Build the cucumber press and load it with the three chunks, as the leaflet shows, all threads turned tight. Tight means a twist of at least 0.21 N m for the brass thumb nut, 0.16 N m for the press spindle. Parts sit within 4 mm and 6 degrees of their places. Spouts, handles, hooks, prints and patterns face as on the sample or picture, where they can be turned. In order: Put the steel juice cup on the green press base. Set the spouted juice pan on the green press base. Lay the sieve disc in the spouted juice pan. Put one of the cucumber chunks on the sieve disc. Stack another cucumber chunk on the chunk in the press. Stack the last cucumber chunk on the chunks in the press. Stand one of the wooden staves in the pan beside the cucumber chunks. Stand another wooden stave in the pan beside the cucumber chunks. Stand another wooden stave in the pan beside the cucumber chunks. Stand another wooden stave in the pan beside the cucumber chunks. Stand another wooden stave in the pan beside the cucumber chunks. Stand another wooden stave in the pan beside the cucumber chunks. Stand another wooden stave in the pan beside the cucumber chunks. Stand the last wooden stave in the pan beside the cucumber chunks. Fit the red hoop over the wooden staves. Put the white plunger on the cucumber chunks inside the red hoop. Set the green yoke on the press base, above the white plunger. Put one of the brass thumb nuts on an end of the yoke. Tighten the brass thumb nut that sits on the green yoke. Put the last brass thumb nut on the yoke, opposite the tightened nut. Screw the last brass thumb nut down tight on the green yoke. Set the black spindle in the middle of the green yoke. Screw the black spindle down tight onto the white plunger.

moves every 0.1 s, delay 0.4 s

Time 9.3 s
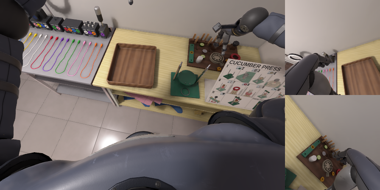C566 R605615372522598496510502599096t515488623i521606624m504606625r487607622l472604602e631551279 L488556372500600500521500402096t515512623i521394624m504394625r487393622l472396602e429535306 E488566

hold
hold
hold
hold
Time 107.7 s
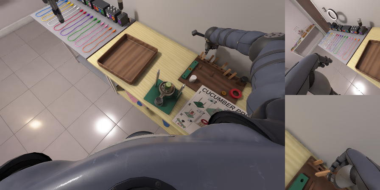C566 R612655397516598487563500578000t516539624i516556625m507545563r490542556l478542551e599567315 L432556348500600500545500411096t515512623i521394624m504394625r487393622l472396602e383536280 E488566

R459493460499515500500
R459493460499515500500
R460493460499515499500
R459494460499515499500e489504507
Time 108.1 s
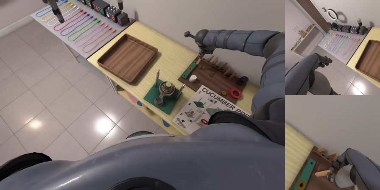C566 R595651381514598485578498563000t516539624i516556625m507545563r490543556l478542551e605561312 L432556348500600500545500411096t515512623i521394624m504394625r487393622l472396602e383536280 E488566

R459494460499515500500e486504509
R459494460499515500500e485506509
R459494460498515500500e484510508
R459495460498515500500e482511508
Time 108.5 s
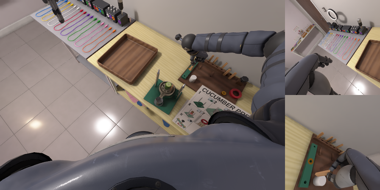C566 R578648364512598483589497545000t516539624i516556625m507545563r490543556l478542551e602563314 L432556348500600500545500411096t515512623i521394624m504394625r487393622l472396602e383536280 E488566

R464496465499513500500e481511508
R470499471499511499500e484508507
R478503480499508500500e485504507
R487508489e488501506
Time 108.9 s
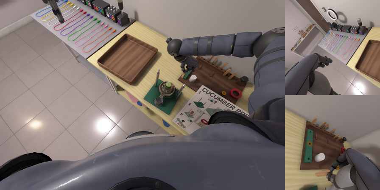C566 R561645347508598480597497525000t516539624i516556625m507545563r490543556l478542551e596566317 L432556348500600500545500411096t515512623i521394624m504394625r487393622l472396602e383536280 E488566

R491509495e490500505
R491506497e491504503
R492503499e493503502
R496501499
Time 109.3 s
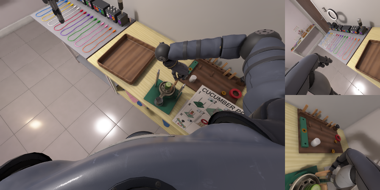C566 R550645336506598479599497511000t516539624i516556625m507545563r490543556l478542551e590568320 L432556348500600500545500411096t515512623i521394624m504394625r487393622l472396602e383536280 E488566

hold
hold
hold
R500500501500499500500
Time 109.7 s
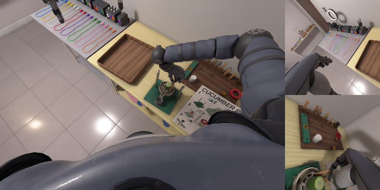C566 R547648335505598479599497511000t516539624i516556625m507545563r490543556l478542551e587569321 L432556348500600500545500411096t515512623i521394624m504394625r487393622l472396602e383536280 E488566

R500501501500498500500
R500502500
R500503500
R500504500
R500503500
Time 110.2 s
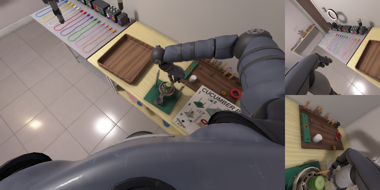C566 R546648336506598479599497512000t516539624i516556625m507545563r490543556l478542551e587569321 L432557348500600500545500411096t515512623i521394624m504394625r487393622l472396602e383536280 E488566

R500502500
hold
hold
hold
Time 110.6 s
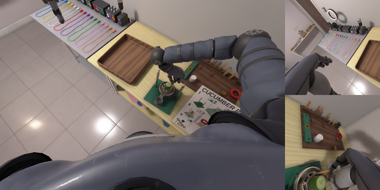C566 R546649336506598479599497513000t516539624i516556625m507545563r490543556l478542551e587570321 L432557348500600500545500411096t515512623i521394624m504394625r487393622l472396602e383536280 E488566

hold
hold
R500498500
R500496499
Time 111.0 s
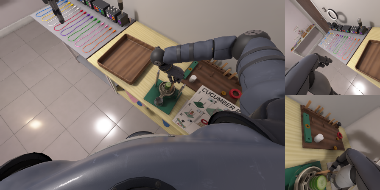C566 R546650336506598479599497513000t516539624i516556625m507545563r490543556l478542551e587570321 L432557348500600500545500411096t515512623i521394624m504394625r487393622l472396602e383536280 E488566

R500495500
R500495500
hold
hold
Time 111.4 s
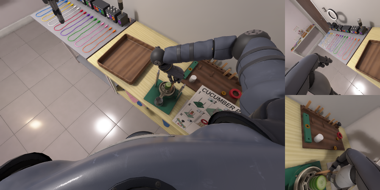C566 R546649335506598479599497513000t516539624i516556625m507545563r490543556l478542551e587570321 L432557348500600500545500411096t515512623i521394624m504394625r487393622l472396602e383536280 E488566

hold
R500500499500499500500
hold
R501502499
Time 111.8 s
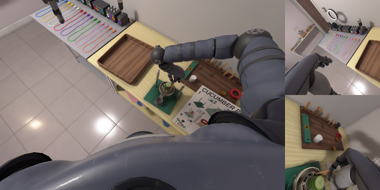C566 R546648336506598479599497513000t516539624i516556625m507545563r490543556l478542551e587569321 L432557348500600500545500411096t515512623i521394624m504394625r487393622l472396602e383536280 E488566

R501504500
R500504500
R500504500
hold
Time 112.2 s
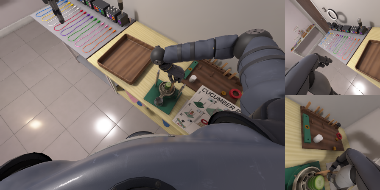C566 R547648335506598479599497514000t516539624i516556625m507545563r490543556l478542551e587569321 L432557348500600500545500411096t515512623i521394624m504394625r487393622l472396602e383536280 E488566

hold
hold
hold
R500502500t502510496i501492497
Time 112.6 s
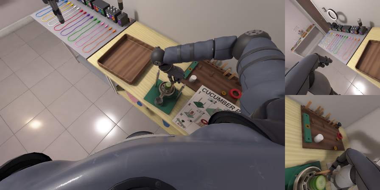C566 R547649335506598479599497513000t516539624i516556625m507545563r490543556l478542551e587570321 L432557348500600500545500411096t515512623i521394624m504394625r487393622l472396602e383536280 E488566

R500504500
R500505500
R500505500t501507498i501493498
Rt500502499i500498499
Rt500499500i500501500
Rt500498500i500502500
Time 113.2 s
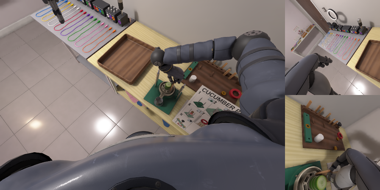C566 R547651335506598479599497514000t516540623i516557625m507545563r490543556l478542551e587571321 L432557348500600500545500411096t515512623i521394624m504394625r487393622l472396602e383536280 E488566

Rt500498500i500502500
Rt500498500
Rt500498500m500500501r500499501l500500501
Rt500497500i500501500m500498504r500498504l500498504
